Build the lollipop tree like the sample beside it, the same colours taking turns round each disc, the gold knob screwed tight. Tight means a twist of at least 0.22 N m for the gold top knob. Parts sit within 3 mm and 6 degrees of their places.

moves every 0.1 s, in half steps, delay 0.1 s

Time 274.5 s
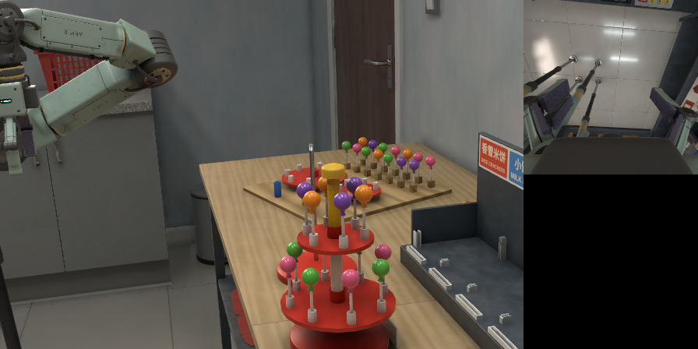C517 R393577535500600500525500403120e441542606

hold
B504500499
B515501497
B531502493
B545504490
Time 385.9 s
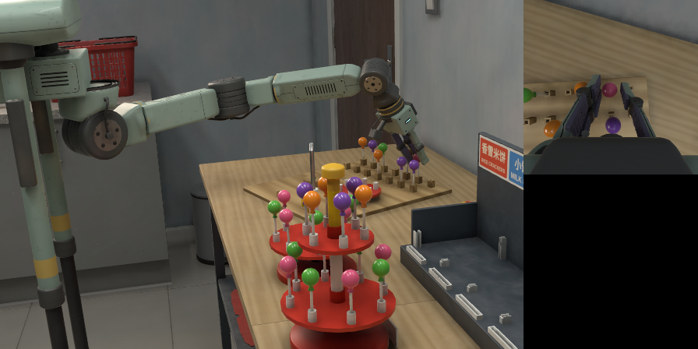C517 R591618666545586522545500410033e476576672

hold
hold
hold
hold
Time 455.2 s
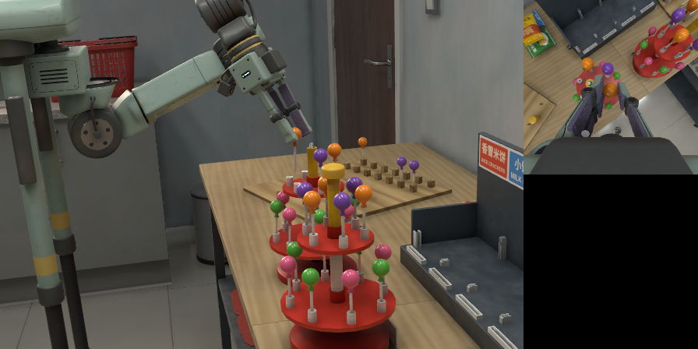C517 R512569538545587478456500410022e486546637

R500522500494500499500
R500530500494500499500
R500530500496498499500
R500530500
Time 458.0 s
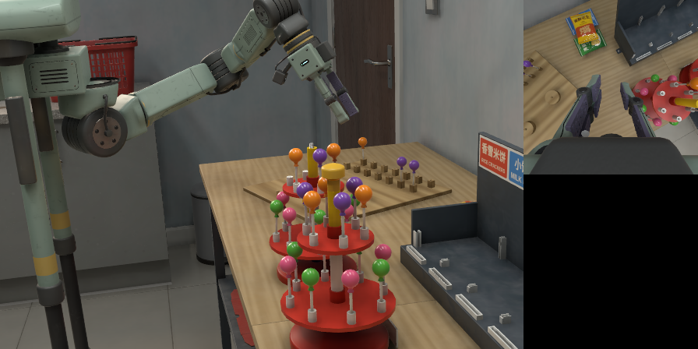C517 R539572587549586483471498404032e475558669

R553520597500492502500e479530534
R555522597502492500500e479524532
R555522597502490500500e480520527
R554524599502490500500e481518523
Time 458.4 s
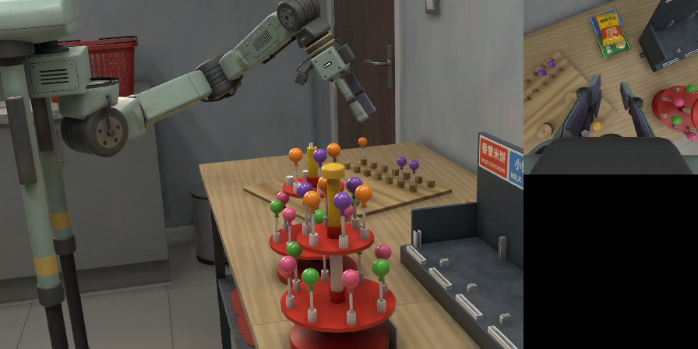C517 R551576608549586487477498403032e470564677

R553528597502490500500e485520521
R553530595502490500500
R553532595500490500500
R553534595502492500500
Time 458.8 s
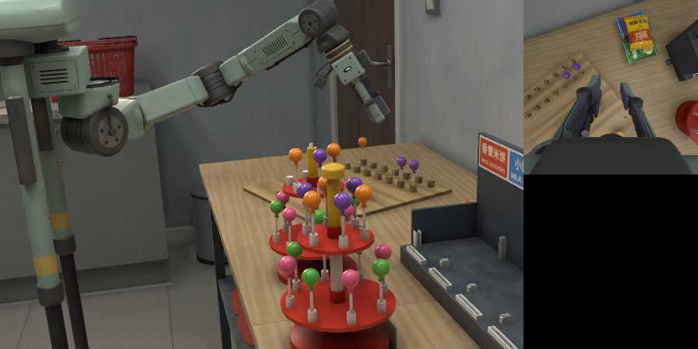C517 R562582628549586491484499401032e466568681

R553538595502492500500
R550544589502490500500
R550550587502490500500
R544560578502492498500
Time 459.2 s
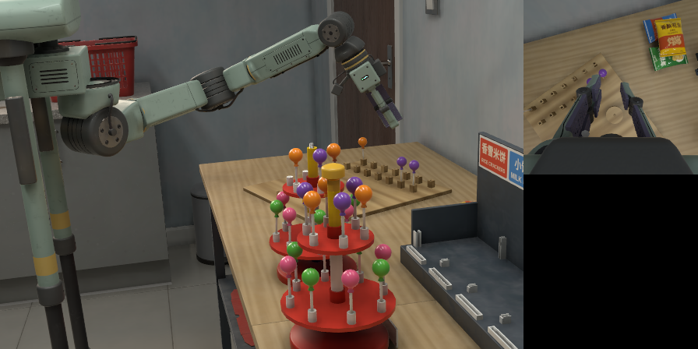C517 R573591648549587495490499401032e465572683

R533568558500494498500e502540502
R520568535
R510556513
R503536504
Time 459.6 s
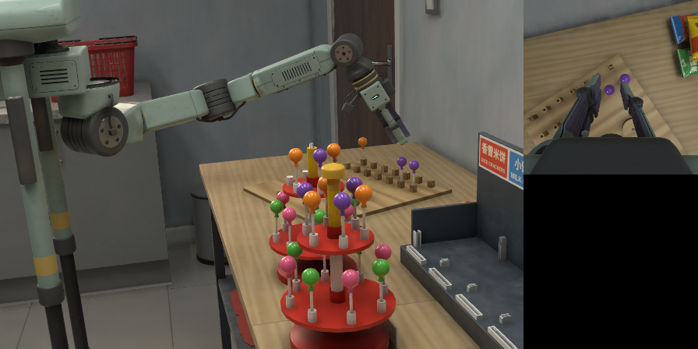C517 R580604659550587496493499400032e466579683

hold
hold
hold
hold
R500514500502500502500
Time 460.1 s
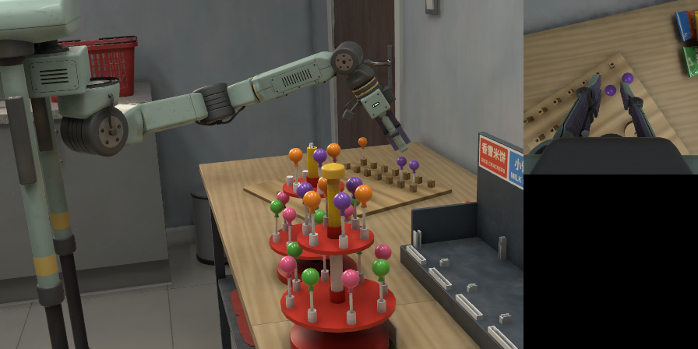C517 R580607659550586496493499400032e465581683

R500528500
R502538500
R500536502500498500500
R500534500
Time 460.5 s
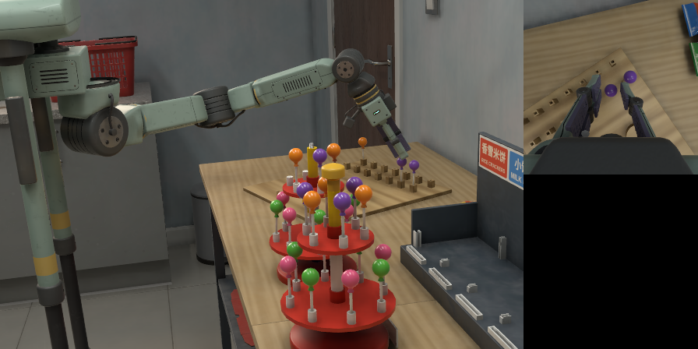C517 R580613659550587497494500400032e465583683

R500528500
R500518500
R500506500
hold
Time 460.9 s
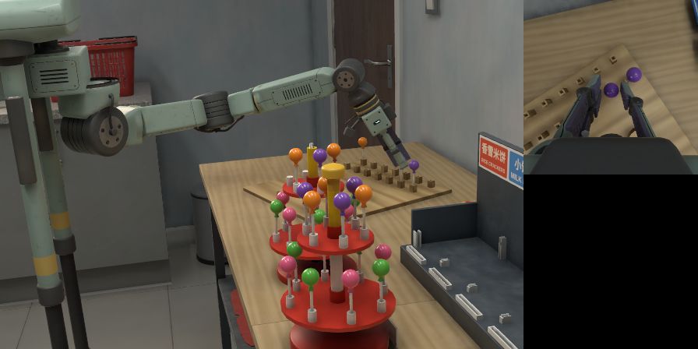C517 R580618659550587498494500400032e464586684

hold
R500500500500500500486
hold
hold
hold
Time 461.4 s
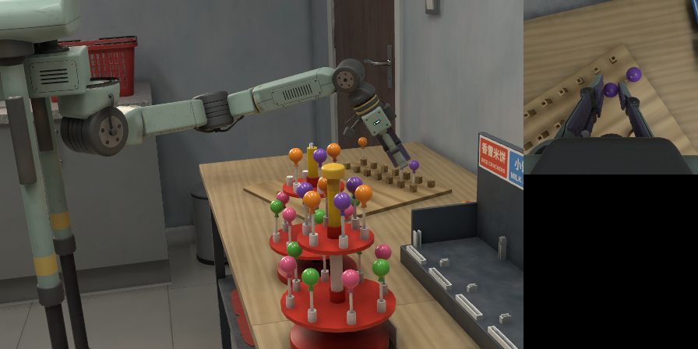C517 R580618659550587498494500400023e464586684

hold
hold
R500490500500500500495
R500470500
R497446494500502500500
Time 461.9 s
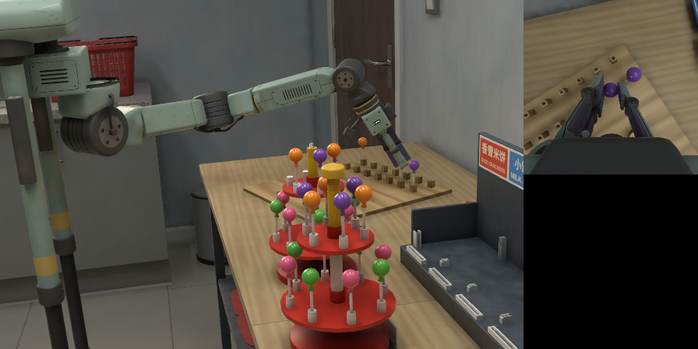C517 R580618659550587498494500400022e464586684

R492430485e504468497
R479426469500504500500e502470500
R466426447500506500500
R455432430500510500500
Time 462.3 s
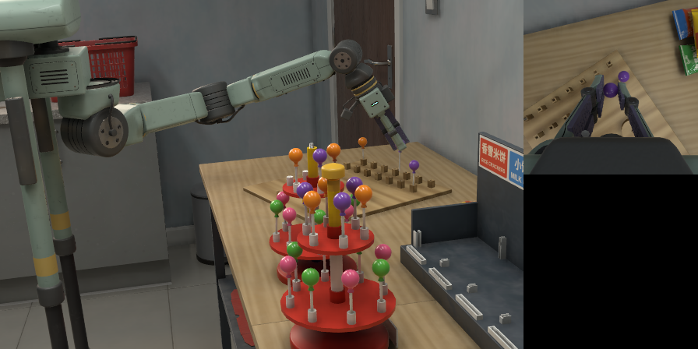C517 R578604656550587497493500400022e465580684

R449442421500510502500
R449448417500512502500
R446452413498512502500
R444454411498512500500
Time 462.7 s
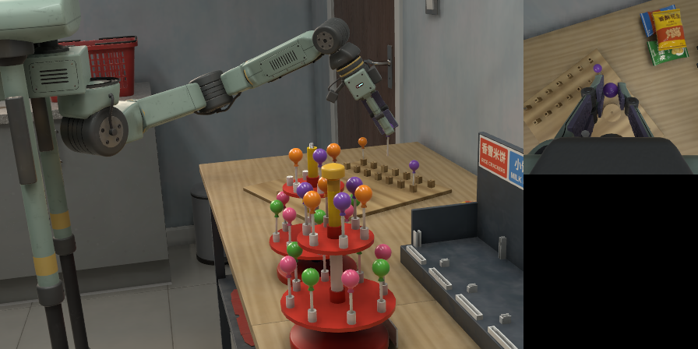C517 R568591640550587494486501401022e464573684

R444458413500512500500e509482491
R444458409500512502500
R444462409498512502500
R444464410498512500500
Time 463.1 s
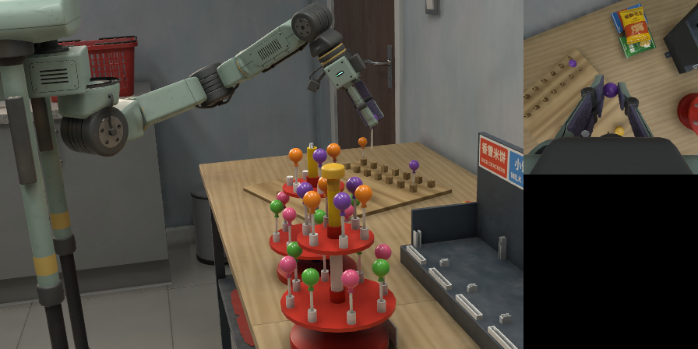C517 R556582622549587490478501403022e465568682

R441466408500512500500
R444468409500512502500
R441468408500512502500
R444468409500512500500e525476466
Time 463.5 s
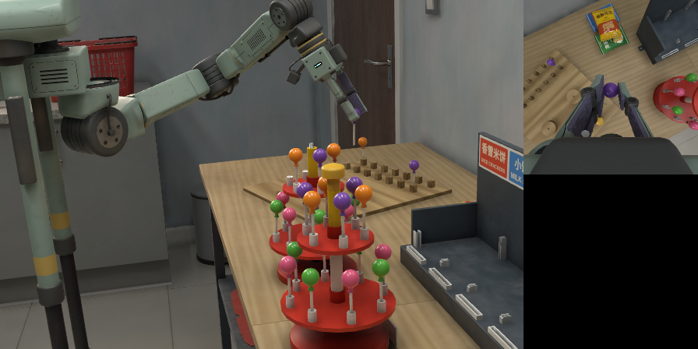C517 R544575603548587485469501405022e469562678

R442470410498512500500
R443474408498512500500
R441474406500512500500
R439476406500514500500
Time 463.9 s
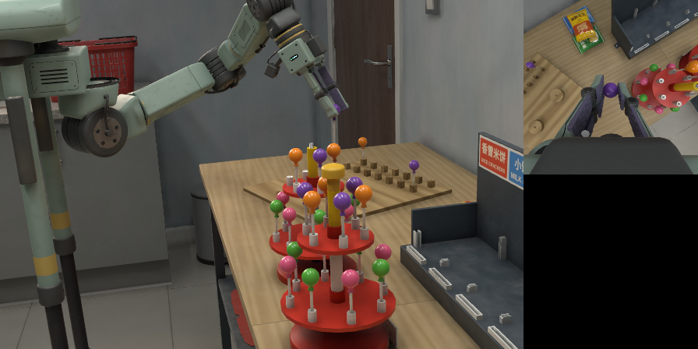C517 R531568584546587481462500408022e474556670

R442480410500512502500
R441482406498512502500
R441486406498512500500
R444496413498512500500e523484442
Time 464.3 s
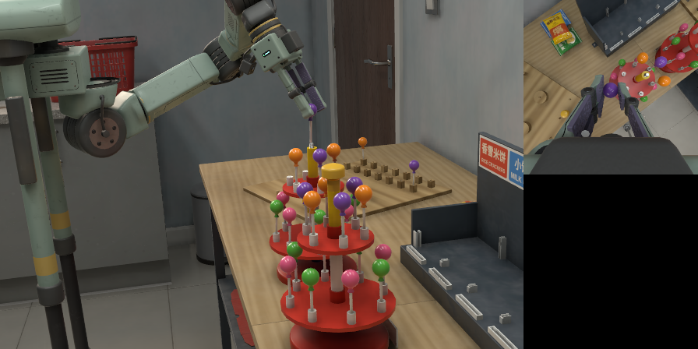C517 R519564564544587478454501411022e479549658

R455510430500510500500
R470522452500508500500
R484532476
R495528497
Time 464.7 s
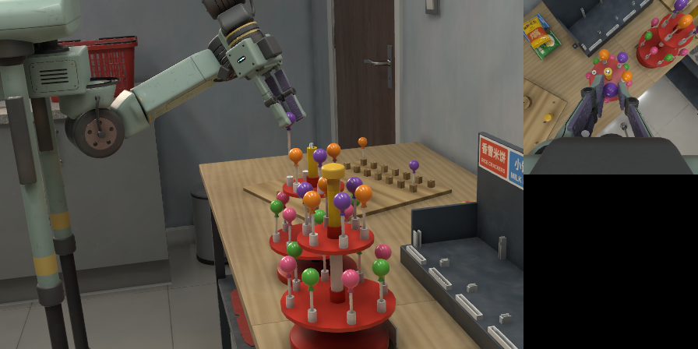C517 R509565549543587475448501415022e483546648

R500516502
hold
hold
hold
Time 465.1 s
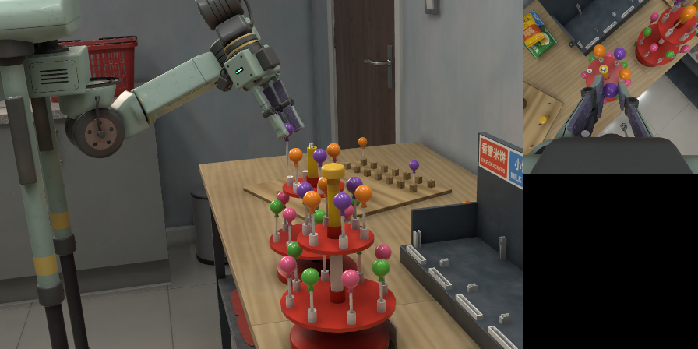C517 R508569548542587474447501415022e483548649

R502512502500498498500
R502524502499498496500
R502532502
R500530502500500498500
R500528500
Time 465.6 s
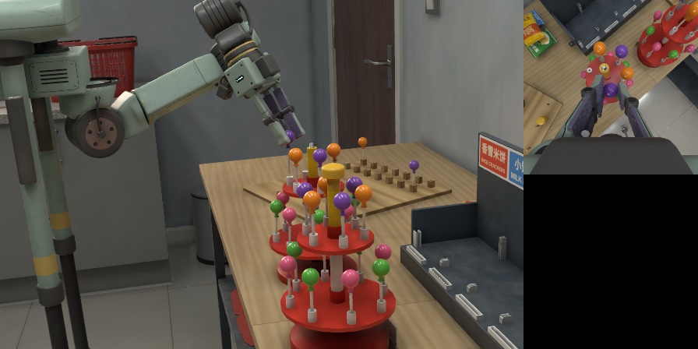C517 R509573548544586474448501415022e483549650

R500522500
R500514500
hold
hold
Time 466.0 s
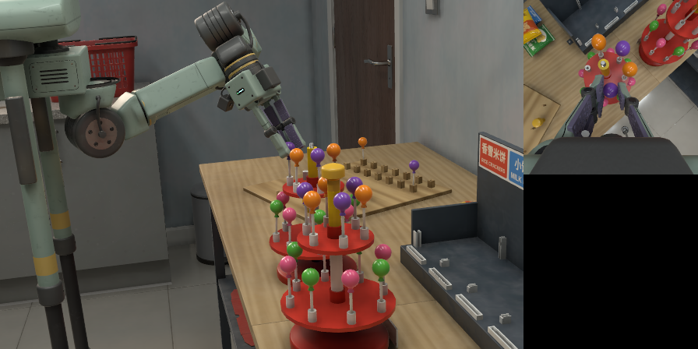C517 R509578548545586474448501415022e484552651

hold
R500500500500500500515
hold
hold
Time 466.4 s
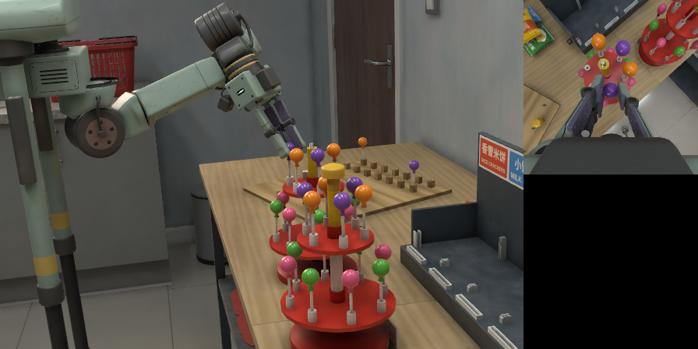C517 R509578548544586474448501415024e484552651

hold
hold
hold
R500488500
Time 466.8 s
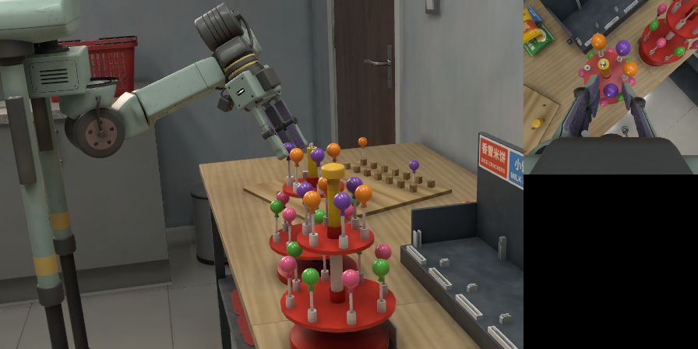C517 R509578548545586474448501415037e484552651

R500466500
R504448512500498500500
R511442535500494500500e486484516
R520452564500490500500e481496537
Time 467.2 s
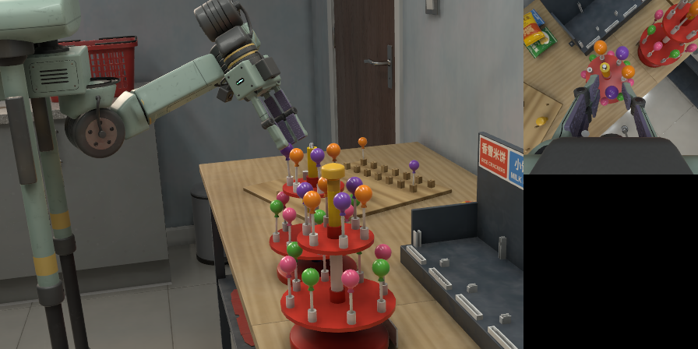C517 R509572549545586474448501414037e483549650

R530466590500486500500
R534482604500484500500
R535492610500482500500
R535498608500484500500
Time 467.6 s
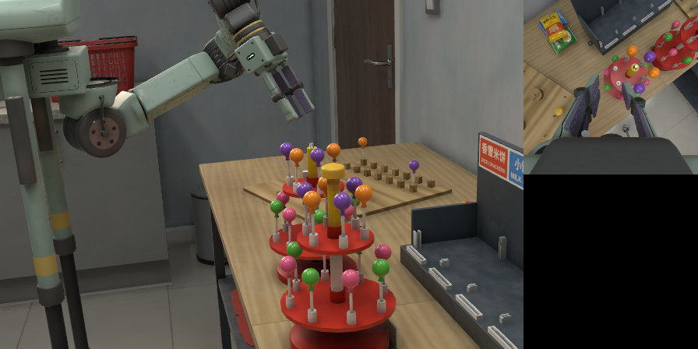C517 R515564566547586478456501410037e477549661

R535502608500484500500
R537506610500482500500
R535510608500482500500
R535512608500482500500e442504555
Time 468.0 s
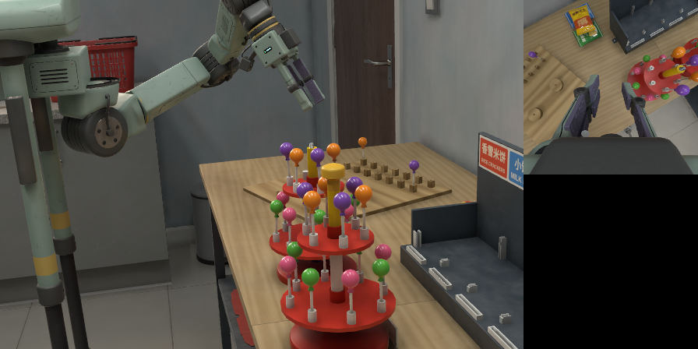C517 R522564589549586483467500406037e468554675

R535512608502482500500e441500552
R535512608502482500500e452510542
R535516608500482502500
R535518608500484502500
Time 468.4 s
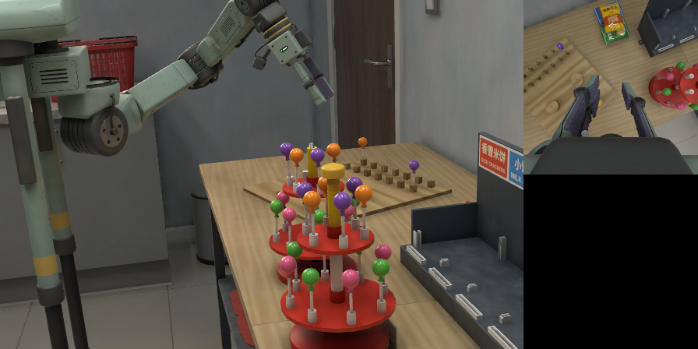C517 R529567612551586490480501402037e457557686

R534518606500484500500
R534518606500482500500
R534520606500482500500
R534522606502484500500
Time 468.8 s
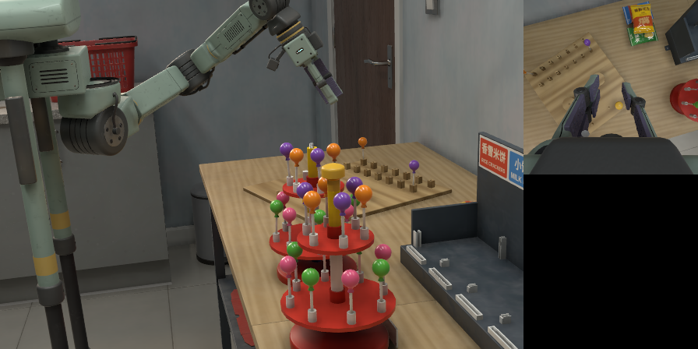C517 R537571635550586496492500400037e449562693

R535524608502482500500
R534524606500482500500e482522513
R532526604500482500500e487522510
R534528606502484500500
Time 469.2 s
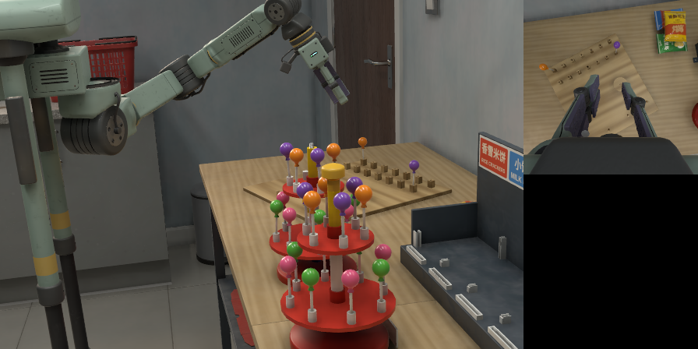C517 R544576657550586502504500400037e445566696

R534528604502484498500
R532530602500482498500
R532532604500482500500
R534536604500484500500
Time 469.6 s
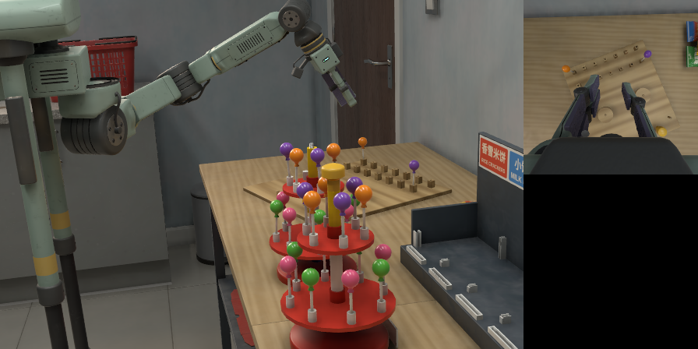C517 R551582679550586508516500401037e443569698

R534538602502484500500
R534544600502484500500e517522493
R533548594502484498500e519524493
R529558585500486498500
